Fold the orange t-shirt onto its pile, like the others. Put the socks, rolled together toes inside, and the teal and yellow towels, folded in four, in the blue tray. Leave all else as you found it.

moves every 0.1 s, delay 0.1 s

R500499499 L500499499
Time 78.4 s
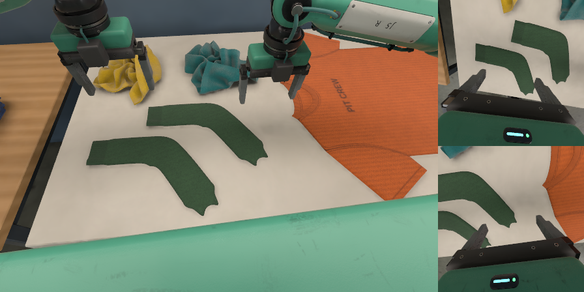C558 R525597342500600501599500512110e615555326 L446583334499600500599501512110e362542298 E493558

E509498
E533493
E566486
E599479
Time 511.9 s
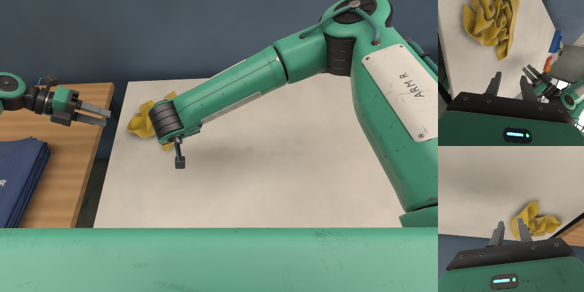C557 R467643349498588547405513472030e552556337 L414628352579560510560420500043e338577261 E500557

R487514498505515503500 L500498499
R487514498505516504500
R487513498505516504500 L500498499
R487513498506515504500
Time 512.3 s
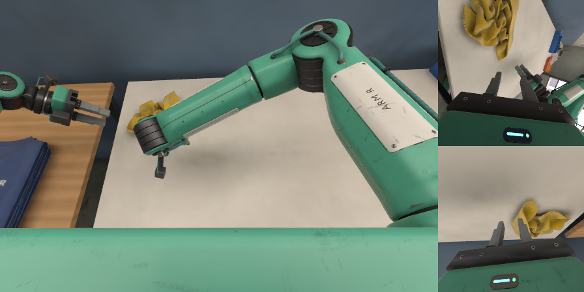C557 R461649349506585553400509496030e542565335 L414627352579560510560420500043e338577260 E500557

R487514498506515504500e474517492 L500498499
R488514498505515504500
R489513498504514504500 L500498499
R493507498503509502500
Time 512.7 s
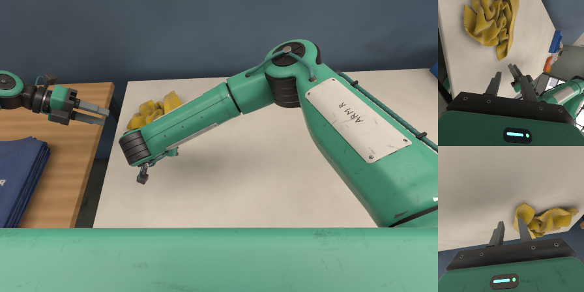C557 R455655349514581557402503520030e531572332 L414627352579560510560420500043e338577260 E500557

hold
R501499499
hold
hold
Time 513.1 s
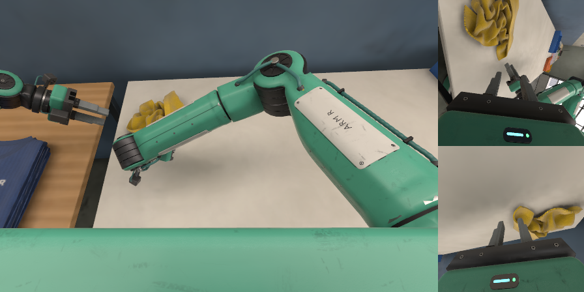C557 R453657348517580558404501528030e527575330 L414626352579560510560420500043e338577260 E500557

hold
R501506509
R501512517
R502512515
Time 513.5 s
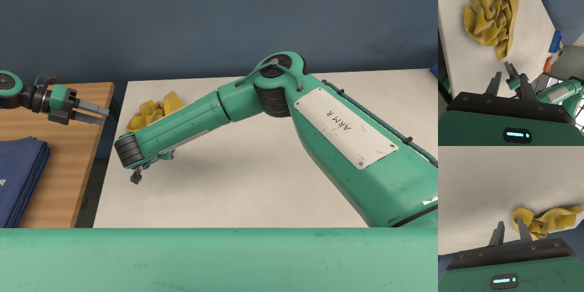C557 R453660351517580558404501528030e527576330 L414626352579560510560420500043e338577260 E500557

R503509509
R503508506
R503508505
R503508505
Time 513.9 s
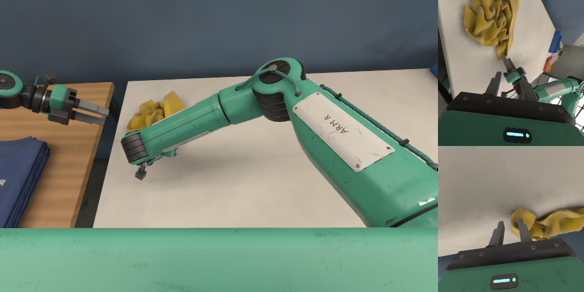C557 R454664356517580558404501527030e528579330 L414626352579560510560420500043e338577260 E500557

R503507506
R502504504
hold
hold
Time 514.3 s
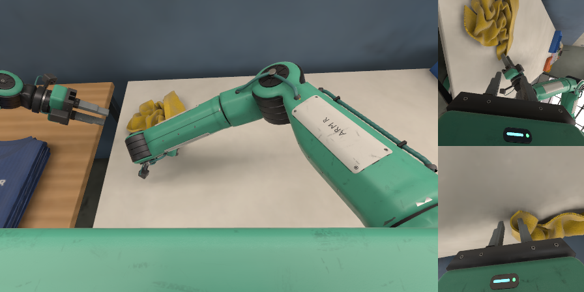C557 R455667358517580558404501527030e528581329 L414626352579560510560420500043e338577260 E500557

hold
hold
R501499499500500501489
hold
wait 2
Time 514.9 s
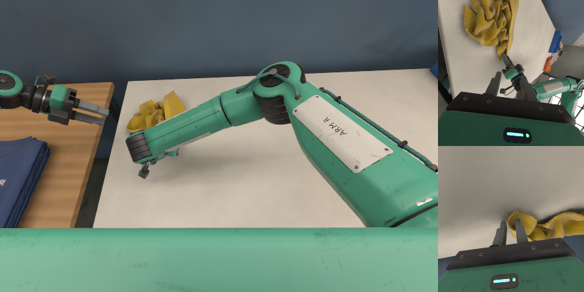C557 R455667358516580558404500527019e528581330 L414626352579560510560420500043e338577260 E500557

R501499499500500500491
hold
R501499499500500500497
hold
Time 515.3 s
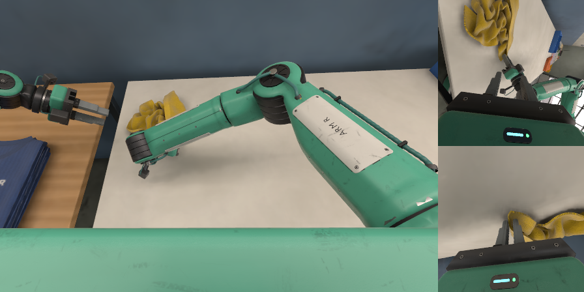C557 R455667358516580558404500527005e528581330 L414626352579560510560420500043e338577260 E500557

R501499499500500500505
hold
hold
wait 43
R501499499501500500495
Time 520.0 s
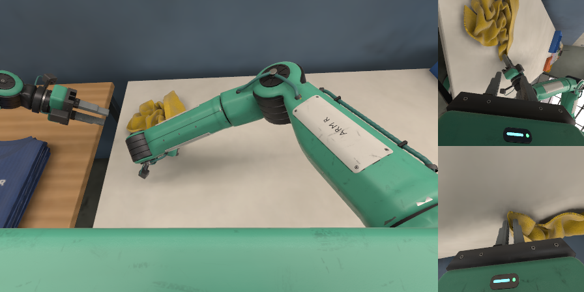C557 R455667358517580558404500527010e528581330 L414626352579560510560420500043e338577260 E500557

R501499499501500500495
R501499499500500500500
hold
hold
hold
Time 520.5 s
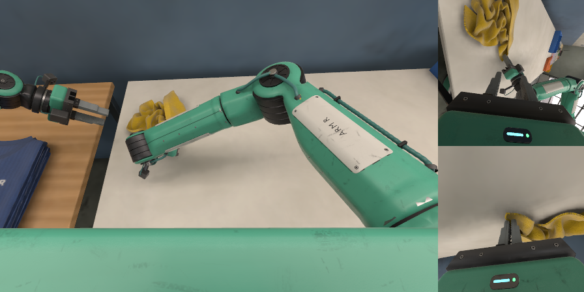C557 R455667358517580558404500527003e528581330 L414626352579560510560420500043e338577260 E500557

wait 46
R501482500499495499500
R502465500497490498500
R503458501496488497500
R504460500496488497500e514467508
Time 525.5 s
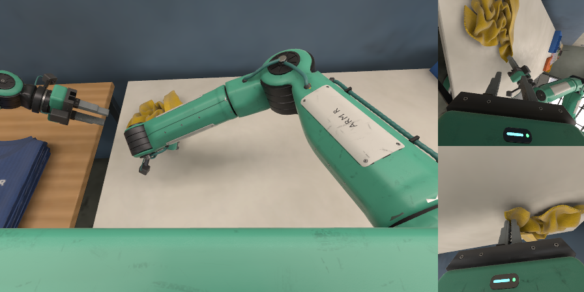C557 R455658358513581557402503518003e531575332 L414626352580560510560420500043e338577260 E500557

R508463500495487496500e516469507
R513466500495486496500
R515469500495485497500
R516470501495485496500
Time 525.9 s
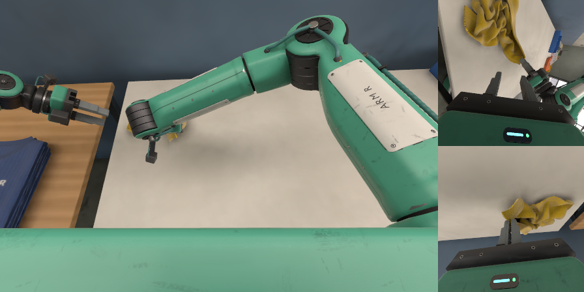C557 R459643358506584553400509497003e540562335 L414627352580560510560420500043e338577260 E500557

R516469500495485496500
R516469500495485496500
R516468500495485496500
R516469500494485496500
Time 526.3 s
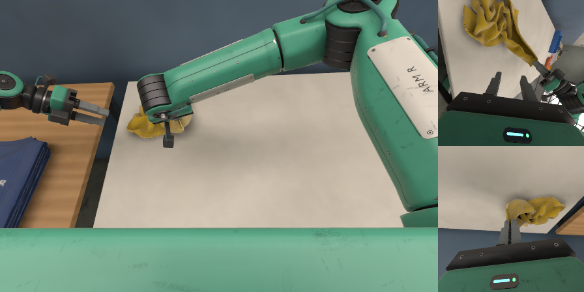C557 R465630359500588548404514474003e552551336 L414627352580560510560420500043e338577260 E500557

R516469500494485497500
R516469500495485497500e524478496
R517468499495485496500e522478495
R517468499495485496500
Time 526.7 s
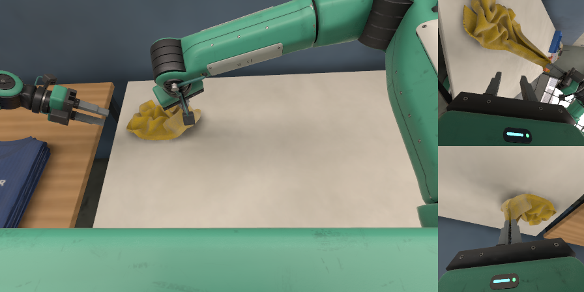C557 R472616359495592540414516452003e563541335 L413626352579560510560420500043e338576260 E500557

R516468499495485496500
R518470499495485496500
R521471499495485496500
R525474498495485496500
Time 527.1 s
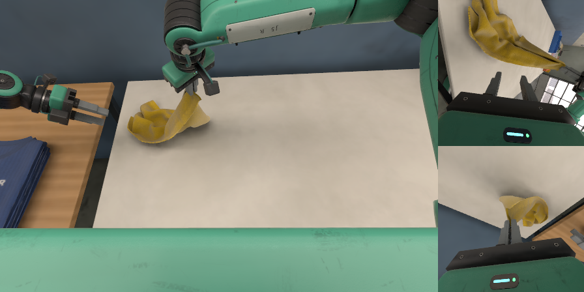C557 R479603359492595531428516433003e573534333 L413626352580560510560420500043e338577260 E500557

R527475498495485496500
R528475498495485496500
R527475498495485497500
R527475498495485497500
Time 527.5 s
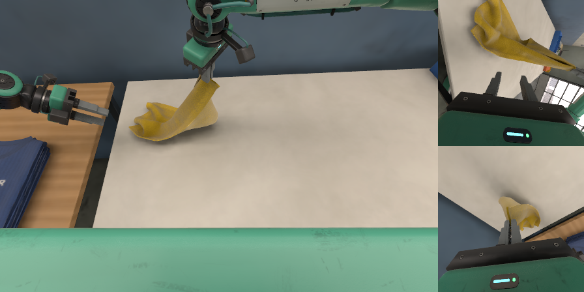C557 R490592358492597522446514417003e585531329 L413626352580560510560420500043e338577260 E500557

R527475498495485496500
R527475498495485496500
R528475497495485496500
R528475497495485496500
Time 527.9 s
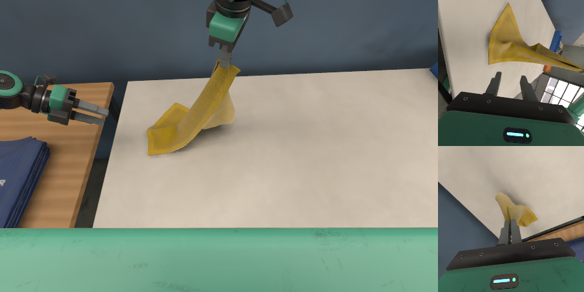C557 R502582358493599513467510406003e594529325 L413626352580560510560420500043e338577260 E500557

R528475498495485496500e512492492
R528475498495485496500
R528474498495485496500
R526477498495486496500
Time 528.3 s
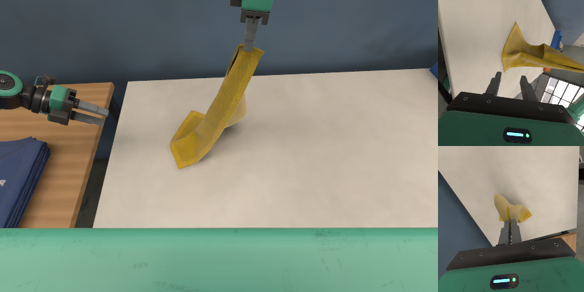C557 R513571357497600504490504401003e601526321 L413627352579560510560420500043e338577260 E500557

R517486498497491497500
R506494498499497499500
hold
hold
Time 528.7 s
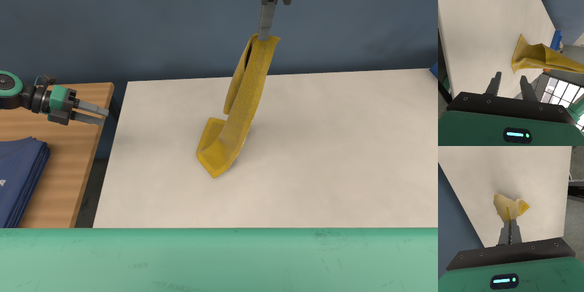C557 R519566357500600500500500400003e603525319 L413627352579560510560420500043e337577260 E500557

hold
R502500499
hold
hold
